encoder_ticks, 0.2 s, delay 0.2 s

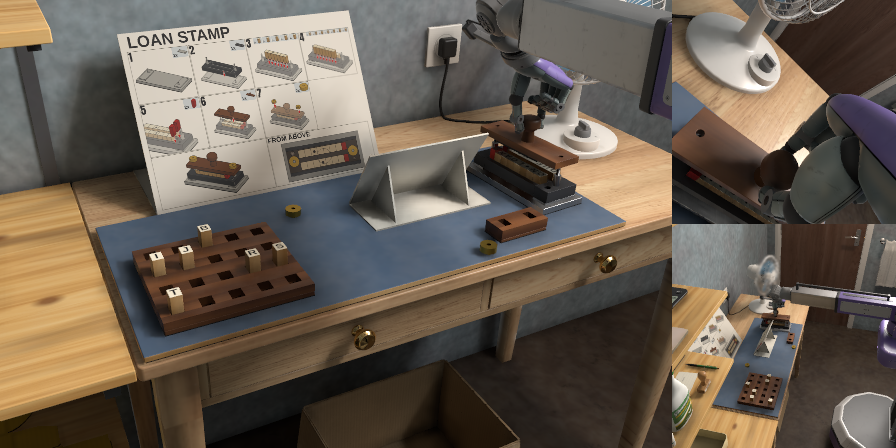R joints 3 87 230 -35 -82 83, 783 -140 130, -2 3 -100, 12 -99 -4, 12, tips 16 24 122, 15 68 123, 7 33 70, -8 29 64, -17 31 57. Torso joints 635. Base. Camera -113 588 566, 80 -33 -50, -38 -93 1
2083,3035,230,1652,1112,2993,12,16,24,122,15,68,123,7,33,70,-8,29,64,-17,31,57,635,0,0,2048

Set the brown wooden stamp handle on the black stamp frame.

2084,3025,230,1651,1121,2998,0,17,45,115,18,47,118,7,32,71,-8,28,64,-17,31,58,635,0,0,2048
